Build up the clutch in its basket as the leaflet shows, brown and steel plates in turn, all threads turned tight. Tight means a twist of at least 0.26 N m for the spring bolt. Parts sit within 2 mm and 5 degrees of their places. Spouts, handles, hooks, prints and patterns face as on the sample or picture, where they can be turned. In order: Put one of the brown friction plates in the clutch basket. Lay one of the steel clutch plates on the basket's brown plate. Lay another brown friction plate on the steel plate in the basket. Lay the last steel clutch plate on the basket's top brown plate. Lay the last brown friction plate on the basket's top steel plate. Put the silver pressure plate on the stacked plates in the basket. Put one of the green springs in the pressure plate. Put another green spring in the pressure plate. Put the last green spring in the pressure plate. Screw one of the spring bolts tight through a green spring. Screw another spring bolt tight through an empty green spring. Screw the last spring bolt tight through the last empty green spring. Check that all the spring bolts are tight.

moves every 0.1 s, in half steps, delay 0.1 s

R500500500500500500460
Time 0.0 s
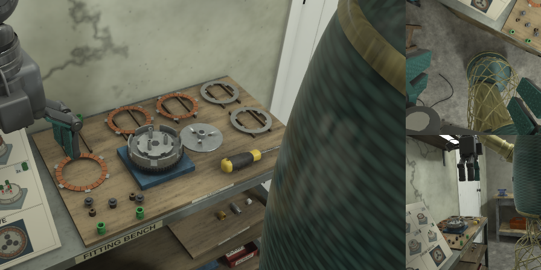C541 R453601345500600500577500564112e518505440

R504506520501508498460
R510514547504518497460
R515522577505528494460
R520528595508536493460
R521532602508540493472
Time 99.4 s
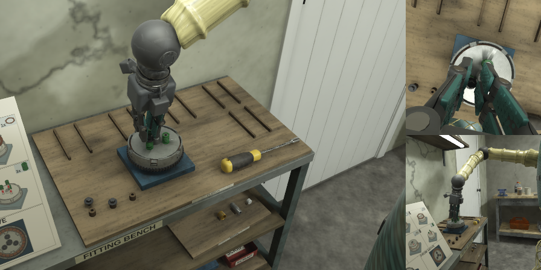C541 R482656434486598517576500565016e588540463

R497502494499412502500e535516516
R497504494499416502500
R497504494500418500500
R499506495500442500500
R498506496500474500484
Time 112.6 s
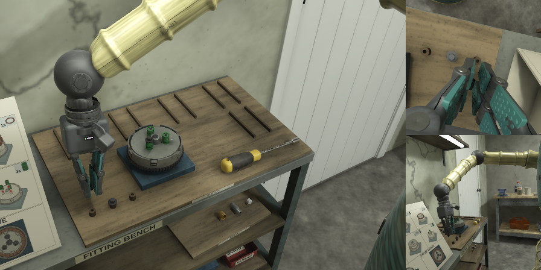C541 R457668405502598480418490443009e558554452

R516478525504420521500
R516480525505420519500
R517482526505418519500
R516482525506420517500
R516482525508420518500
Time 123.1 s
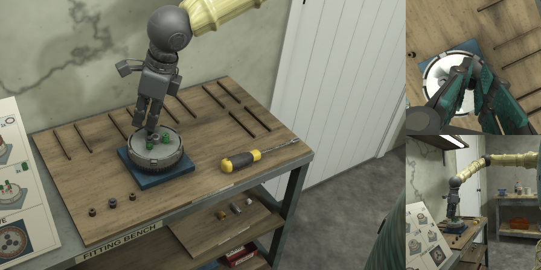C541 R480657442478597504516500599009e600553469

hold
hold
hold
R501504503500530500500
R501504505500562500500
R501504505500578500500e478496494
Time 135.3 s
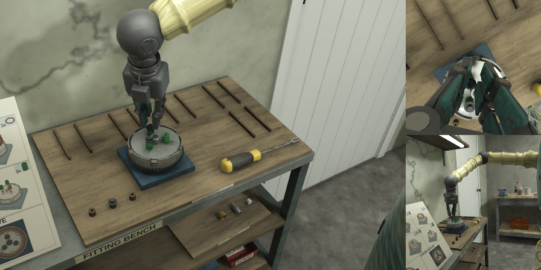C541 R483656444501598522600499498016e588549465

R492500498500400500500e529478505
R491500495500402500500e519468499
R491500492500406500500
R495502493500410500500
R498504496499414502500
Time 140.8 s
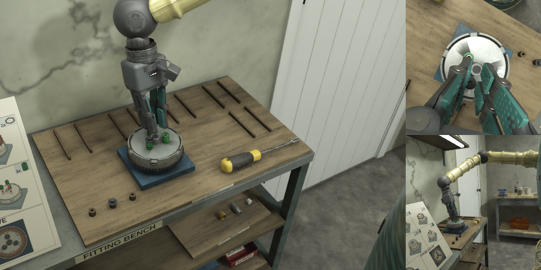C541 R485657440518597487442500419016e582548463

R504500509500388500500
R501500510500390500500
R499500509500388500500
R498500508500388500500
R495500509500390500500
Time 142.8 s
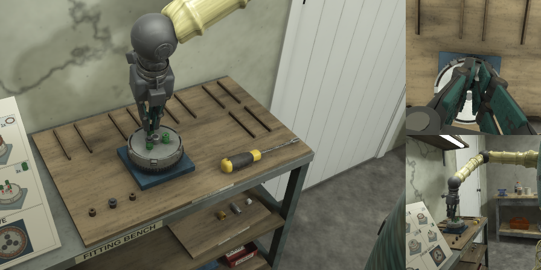C541 R482658444492598521594500535009e589546465

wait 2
R502504501500530500500
R503504502500562500500
R506504501500588500500
R510504499500606500500
R509504496500614500500e470512492
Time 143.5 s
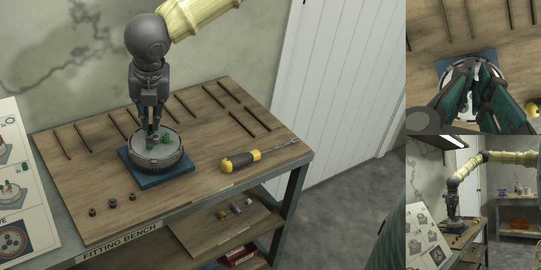C541 R483658444503598521599500486009e583546463

R509504496501616498500e473518494
R508504493501618498500
R507504492501616498500
R503504490503614499500
R502504489503616499500
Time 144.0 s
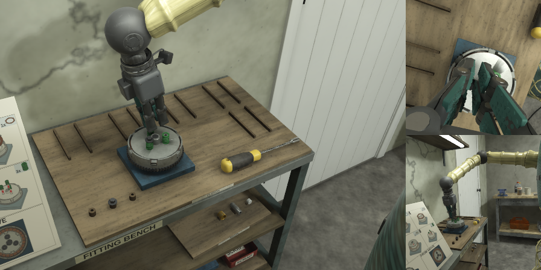C541 R485658443521597507535499406009e579549462

R500504488501616498500
R499504490501616498500
R496504491501616498500
R494504490501616498500
R492504493501614498500
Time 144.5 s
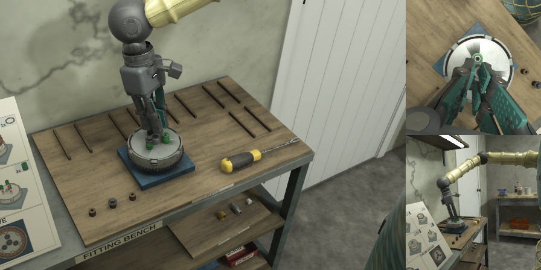C541 R485658440517597485434500425009e584549464

R491504495501610498500
R490506497501608498500e527486506
R490506497499608497500e526478503
R491506499498602499500
R490506501498596499500
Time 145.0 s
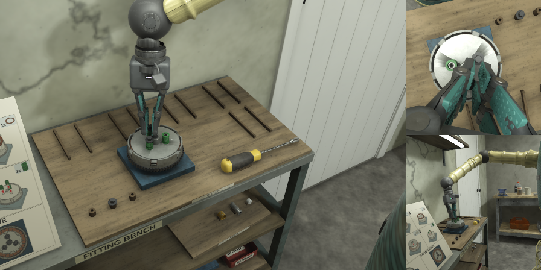C541 R483658439496597478401500516009e590543465

R492506502499584497500
R495506501499564497500
R496504500498542499510
R498504499498520499507
hold
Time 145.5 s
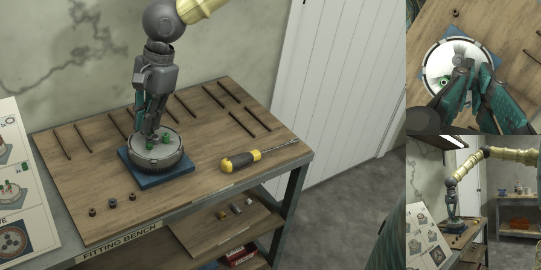C541 R481658440485597483426500568019e590535462

hold
hold
hold
R500490500
R499478497500498500500
R496464486503490499500
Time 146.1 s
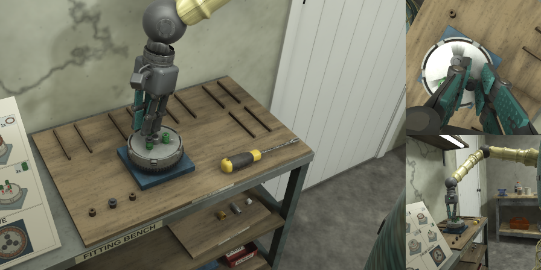C541 R481657440485597483427501568016e590534462

R490462473503476499500
R486478464503468499500
R491498476503478499500
hold
R500500500
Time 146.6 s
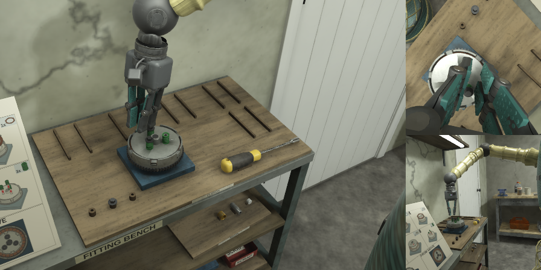C541 R479652434488598483416499554016e588532461

R501498498500500500510
R496502486500488500500
R488508468503472499500
R481518450504454498500
R476528433504438498500
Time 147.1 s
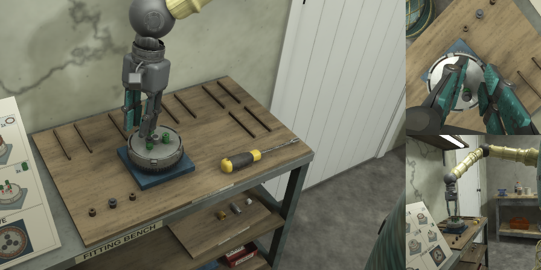C541 R478653430491598483409499541026e582535460

R473538427501432498500
R473540427501432498500
R474544425498430499500
R475546423496430500500
R479544437496442500500
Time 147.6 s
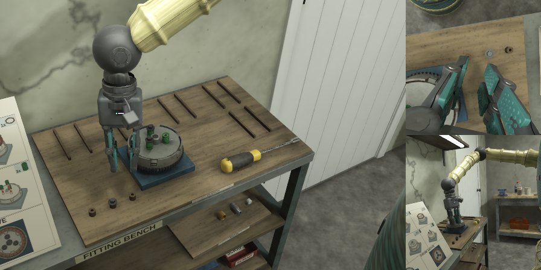C541 R471664410505598481403501477026e565548455

R482538451496456500500
R491524472497474501500
R498510487498488499500
R500500500500498500500
hold
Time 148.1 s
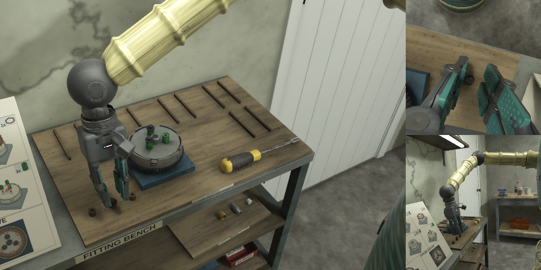C541 R468671400512597481414500450026e558554452

hold
hold
R500514500498492499490
R503526499498486499500
R503528499498490499500
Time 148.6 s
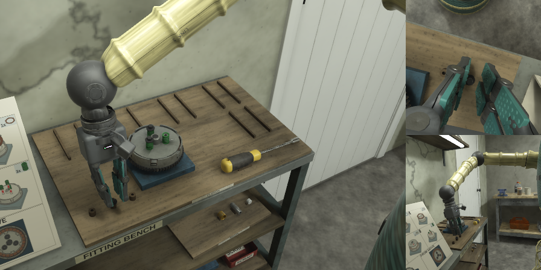C541 R468674401513597481416500445016e557557452

R500522500500496500500
R500512500
hold
hold
R500500500500500500484
hold
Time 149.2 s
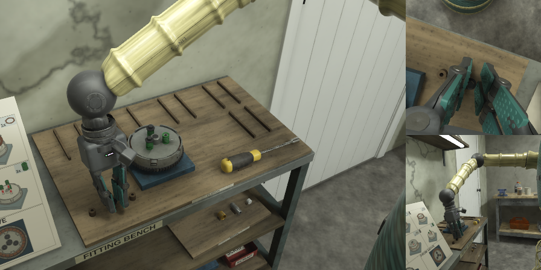C541 R468677401513597481417500444016e556559451

hold
hold
hold
hold
R501484498
R500468500500496500500
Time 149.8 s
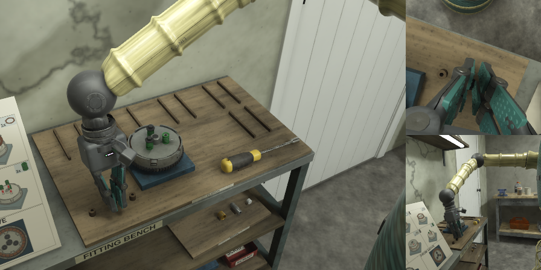C541 R468676401513597481417500444009e557558451

R505458507499478506500
R510458515497456512500
R513464521497438517500
R514472524496428519500
R514476524496424519500
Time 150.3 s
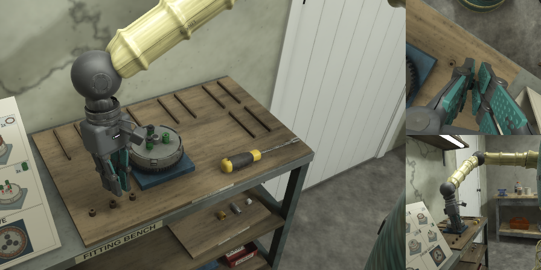C541 R470666404509598484444492418009e565554456

R514480524499424518500
R516482525501422519500
R516484525502424517500
R516486525503424515500
R514486524503424515500
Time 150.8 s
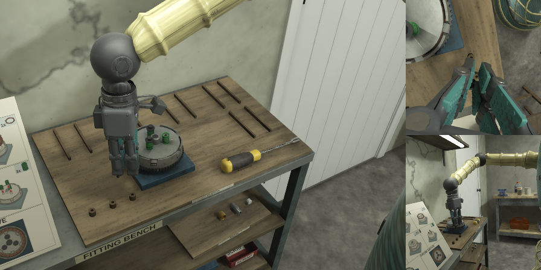C541 R474661411503599488514488402009e575554461

R514486524504422514500
R514486524504422514500
R516486525506424513500
R516488525506424513500e538506515
R516488525507422511500
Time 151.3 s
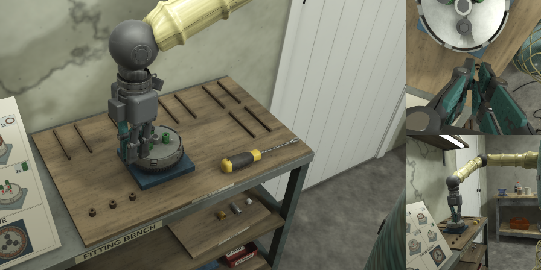C541 R478657418497600492578498437009e585555465

R514490524509422512500
R514490524509422512500
R515490522510424510500
R516490525513424510500
R515490527514422508500
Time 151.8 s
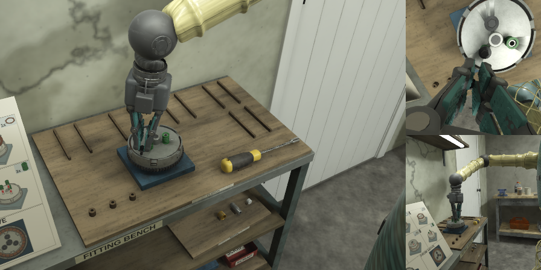C541 R482654425490599496599510505009e594554468

R516490525514422508500
R515492522516424509500e534500508
R514492524517424507500e534502508
R514492524518424506500
R514494524518424506500
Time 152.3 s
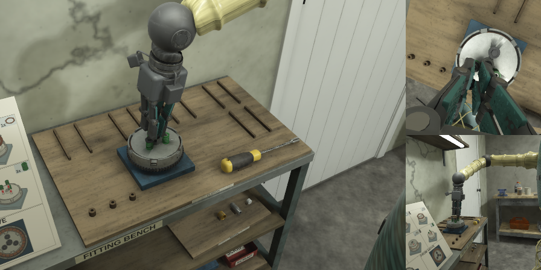C541 R486652432483599501568511572009e603553470

R514496524518428506500
R511498520516438505500
R510502515512454503500
R505502507509474501500
hold
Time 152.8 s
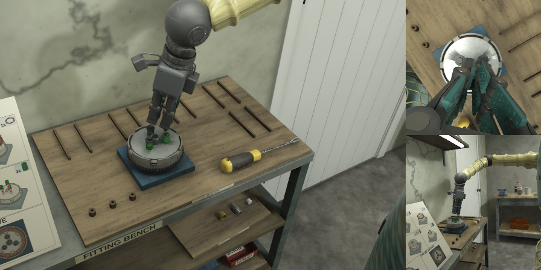C541 R490652438478598504519501598009e609552471

R498498499500498500500
hold
hold
R498510496500490500500
R497520494500482500500
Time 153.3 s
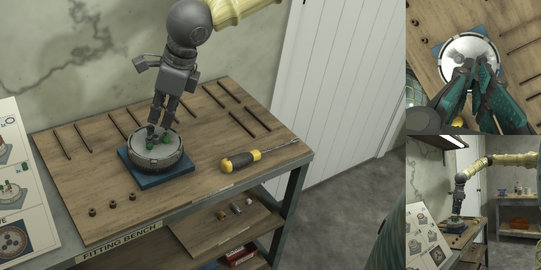C541 R489652438478597503516500599009e609552471

R499520495500486500500
R501516498
R500514500e499516502
R498512499
hold
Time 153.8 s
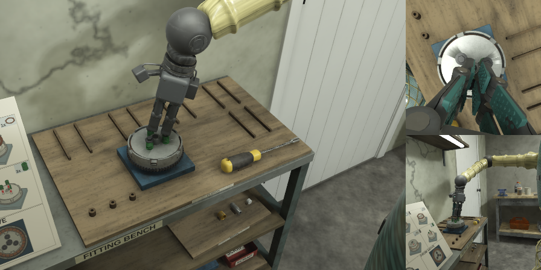C541 R489657437478598502508500600009e608555471

R498504499
hold
hold
R499504502500530500500
R501504503500560500500e491504499
R501504505500578500500e488518500
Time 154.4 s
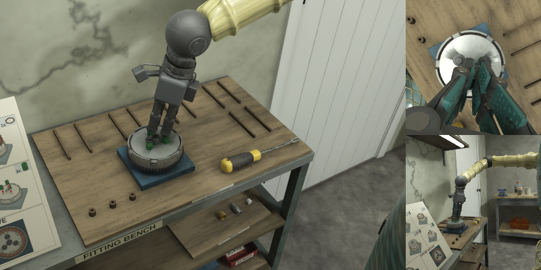C541 R489657438479598507529500596009e607555471

R504504505500588500500
R506504506500592500500e472506496
R507504504500596500500e472506496
R507506504500600500500e465508493
R508506502500604500500e465508493
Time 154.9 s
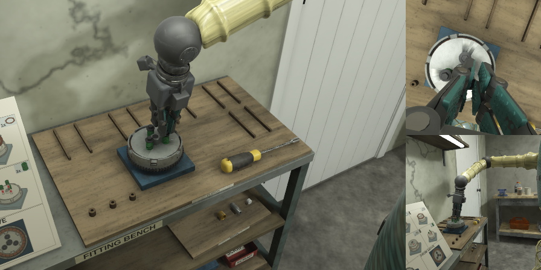C541 R491657439492598521592499539009e600557470

R509506501500606500500e469510494
R510506499500610500500e469516494
R511506497500614500500e475514495
R510506494500614500500e475518495
R509504492500618500500e483522497
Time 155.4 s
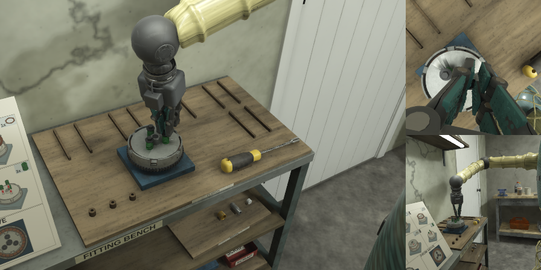C541 R493657439514598518581499442009e592560468

R508504491500620500500e489518498
R507504488501618498500e497520501
R504504489501616498500
R503504488501614498500
R500504488501614498500
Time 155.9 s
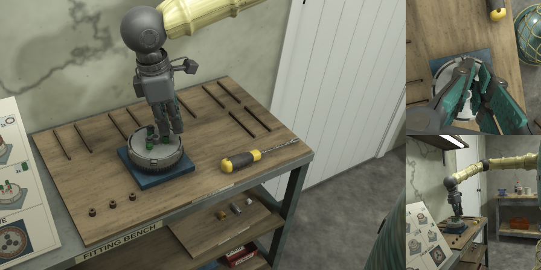C541 R494657437522597496485499401009e593564469

R498504487501614498500e526516508
R497504489501612498500
R494504490498610499500
R493504492498608499500
R492504493499604497500
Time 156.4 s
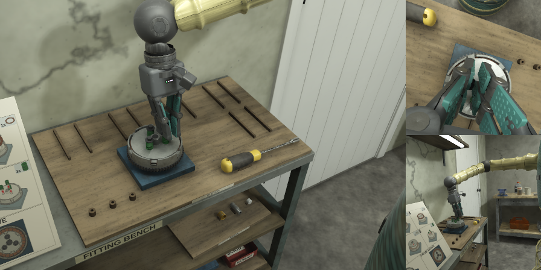C541 R493657435508597479407499463009e601566471

R493506496499600497500e529496505
R492506498498596499500e529500505
R494506499498596499500e528496504
R494506499499582497500
R496504500499560497510
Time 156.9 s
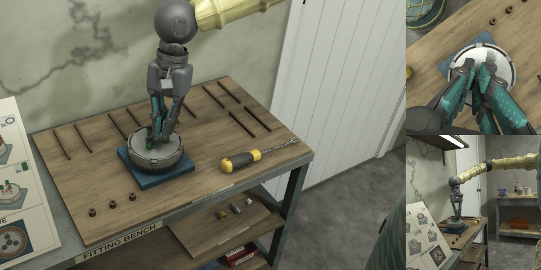C541 R490657435489597480412500547009e608563472

R498504499498536499507
R499504497498516499500
hold
hold
R504498498500478500500
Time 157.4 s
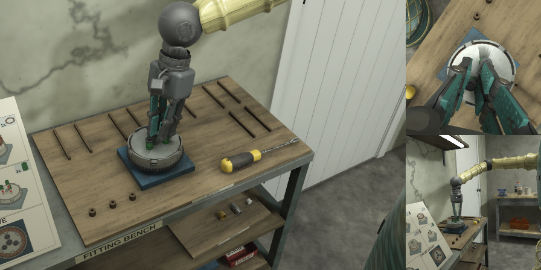C541 R490658435487597482421500561016e609562472

R506494497500440500500
R506492497500418500500e480516498
R505492499500410500500e480518498
R508494498500406500500
R509496501500400500500
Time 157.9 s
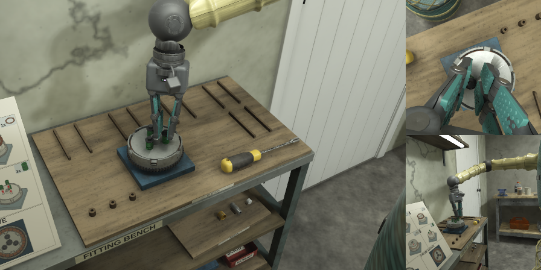C541 R492656434502597477400500492016e604565471

R508496502500396500500
R508500502500392500500e461502491
R506500506500390500500e466500492
R505500507500390500500e466500492
R504498509500392500500e470494492
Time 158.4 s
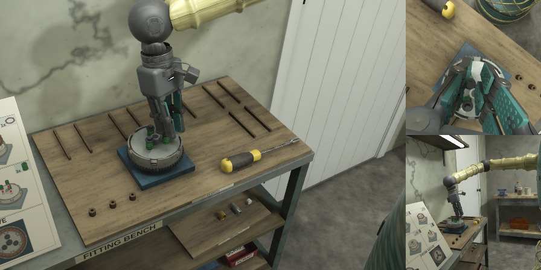C541 R494656436520597489454499411016e595565469

R502500508500390500500e474488492
R500502507500386500500
R497498510502384501500
R495500509500384500500e498490499
R495500509500386500500
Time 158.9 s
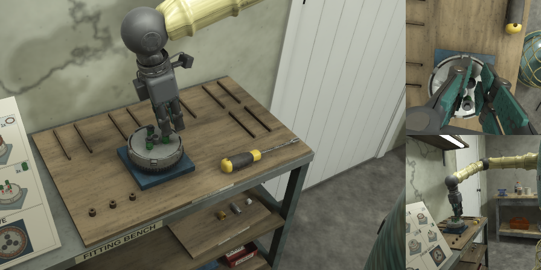C541 R494656438519597512557499418016e591561468

R494500506500388500500
R491498504499390502500
R490498501499392502500e527494506
R491500499500394500500e534494508
R491500499500396500500e531494506
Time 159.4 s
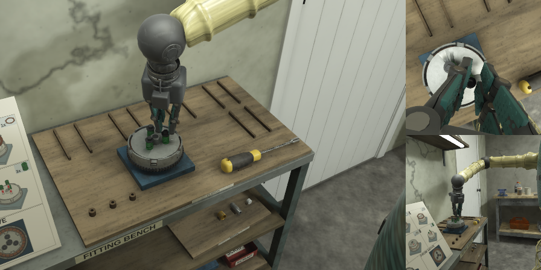C541 R492656439499598522600500508016e597558469

R492498498500400500500e537494508
R491500495500400500500e539496509
R492502493499404502500
R495504493499408502500e515460497
R496504491500412500500e499434490
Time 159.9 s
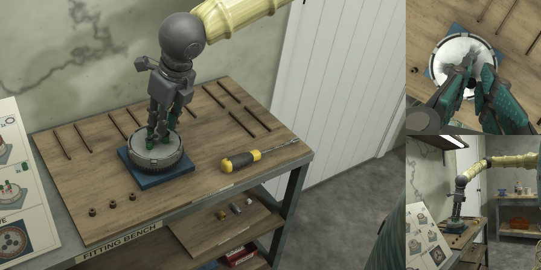C541 R490657438481598512554500584016e605554470

R495500493500416500500e501460494
R497502494500430500500
R501506498500462500500
R502508501500490500484
hold
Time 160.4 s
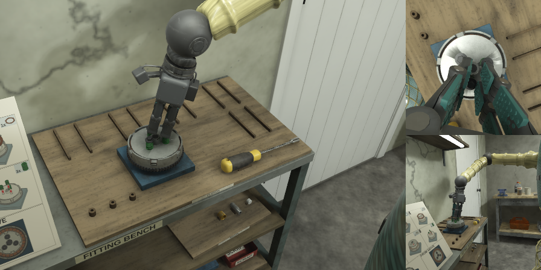C541 R489657437478597502508500600014e606549470

R498500499500500500500
R498502499
hold
hold
R499502502500530500500
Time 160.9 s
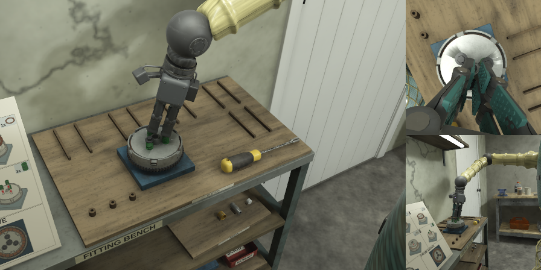C541 R489657437478597502508500600009e606549470

R500502504500562500500
R501502505500578500500e487512499
R503502506500584500500
R504502505500590500500e474512497
R506502506500592500500
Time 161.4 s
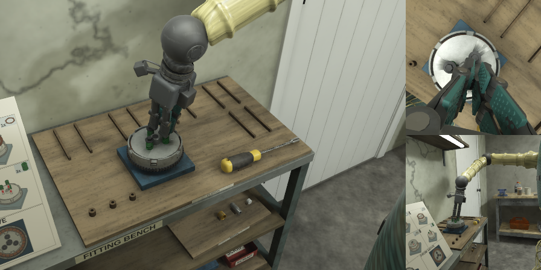C541 R490657439484597516571500571009e601550469

R507502504500598500500
R508502502500602500500
R509502501500604500500e467510493
R510502499500608500500
R511502497500610500500
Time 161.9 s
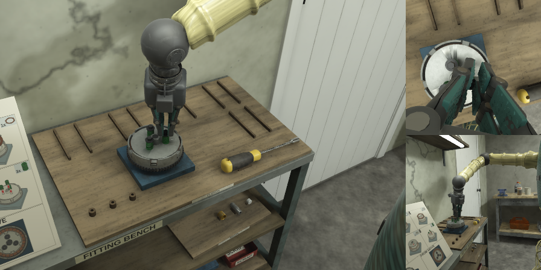C541 R492657439505598522598500481009e592551467

R510502494500612500500
R510502494500616500500e485518498
R509502492500618500500e495518501
R508502491500616500500e501516503
R504502489501616498500e507514504
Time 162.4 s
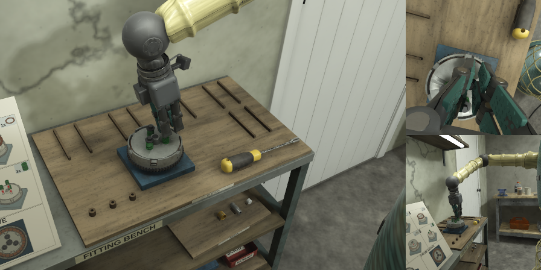C541 R494657438521598506529499404009e589555466

R503502488501618498500
R501502487500618500500
R500502488500614500500
R497502489499610497500
R496502491499608497500e532502509
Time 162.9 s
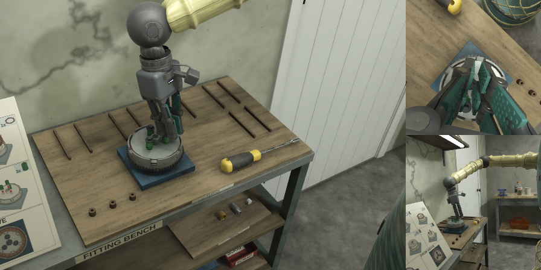C541 R493658435516597484428500430009e594556468

R493502492498606499500e536500509
R492502493500606500500e531492506
R493502496501602498500
R492502498498598499500
R492502498498594499500
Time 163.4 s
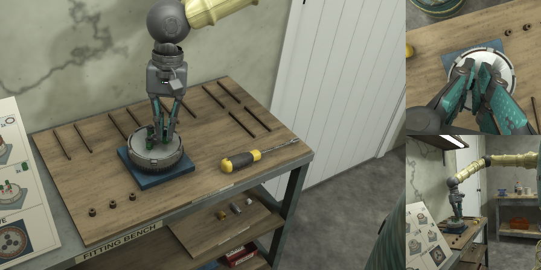C541 R491658435495597478402500520009e602553470

R494502499498578499500
R496502500498558499510
R498502499498534499507e503494499
R499502497
R498502499500502500500
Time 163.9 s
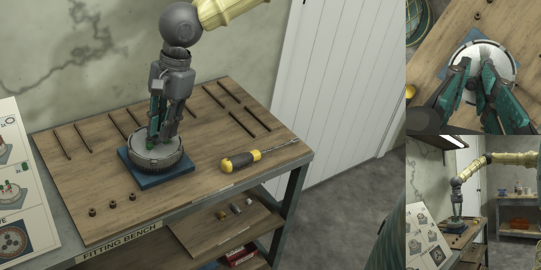C541 R490658435486597482421500561016e604548469

R501500498
R502498497500472500500
R505494496500436500500
R507492495500416500500
R508492498500408500500e486524501
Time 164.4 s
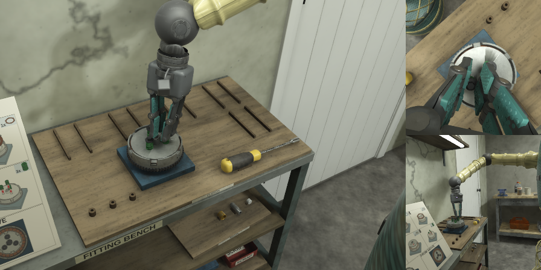C541 R491657434494597478404500527016e602551469

R508494498500404500500e479526500
R507496500500400500500
R508498502500396500500
R507500504500394500500
R506500506500390500500
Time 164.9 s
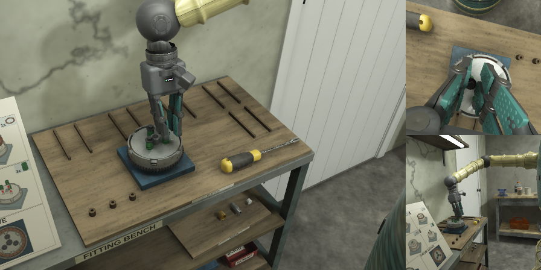C541 R494656435514597482423500436016e595555468

R505500507500390500500e470504492
R504500509500386500500e476502493
R502500508500384500500e481494493
R499498509500384500500
R497498510500384500500
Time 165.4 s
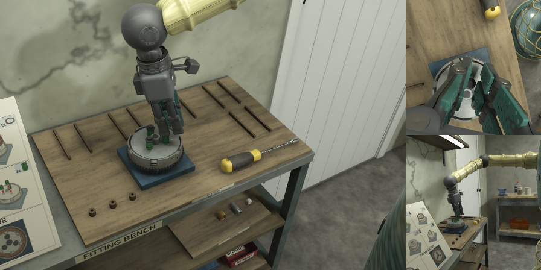C541 R494656437522597503519499402016e589555467

R495500509500382500500
R493500508500384500500e512490503
R493500505500384500500e522492506
R491500504500384500500e528490507
R490498501499388502500e528494507
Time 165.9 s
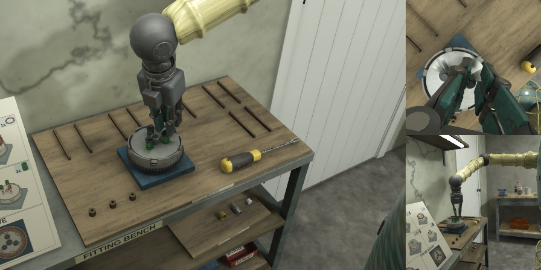C541 R492656439507598521596499474016e592552467

R491498499499392502500
R491500499500396500500
R492500498500398500500
R492500493499400502500
R493502492499402502500e513456494
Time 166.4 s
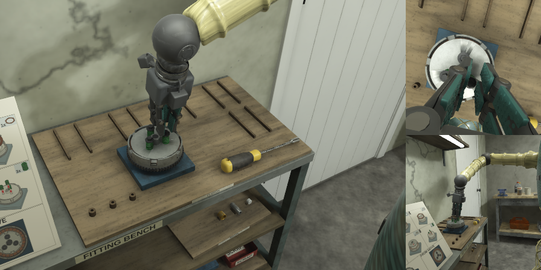C541 R490656439486598516575500566016e601550469

R495504493500408500500e498440487
R495500493500412500500e507472495
R498504492500418500500
R501506498499446502500
R500506500499480502484
